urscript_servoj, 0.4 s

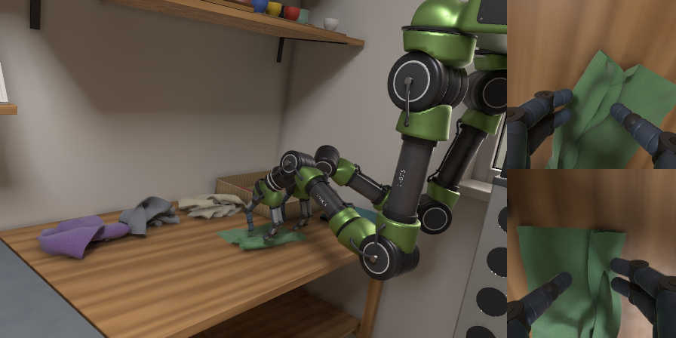R joints -38 6 109 -27 -79 -144, 489 28 54, 8 0 -100, -100 2 -8, 40, tips 0 -29 145, 12 28 146, -12 28 147. L joints -10 -5 122 -13 -74 -162, 490 177 54, 8 0 -100, 98 16 8, 39, tips 0 28 145, 12 -28 147, -12 -28 147. Torso joints 588. Base. Camera -283 1156 533, 63 -74 -23, -74 -66 13
servoj([-0.6651, 0.1132, 1.8947, -0.4708, -1.3800, -2.5175]) # right
rq_move(175) # right
set_thumb([0.000, -0.029, 0.145]) # right
set_index([0.012, 0.028, 0.146]) # right
set_middle([-0.012, 0.028, 0.147]) # right
servoj([-0.1737, -0.0940, 2.1271, -0.2338, -1.2861, -2.8255]) # left
rq_move(176) # left
set_thumb([0.000, 0.028, 0.145]) # left
set_index([0.012, -0.028, 0.147]) # left
set_middle([-0.012, -0.028, 0.147]) # left
set_torso([0.588])
set_base([0.000, 0.000, 0.0000])

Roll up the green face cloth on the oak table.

servoj([-0.6757, 0.0931, 1.9120, -0.4875, -1.3596, -2.5009]) # right
set_thumb([0.000, -0.028, 0.145]) # right
set_index([0.012, 0.027, 0.146]) # right
set_middle([-0.012, 0.027, 0.147]) # right
servoj([-0.1744, -0.1186, 2.1447, -0.2333, -1.2542, -2.8205]) # left
set_index([0.012, -0.027, 0.147]) # left
set_middle([-0.012, -0.027, 0.147]) # left
set_base([0.000, 0.000, 0.0001])
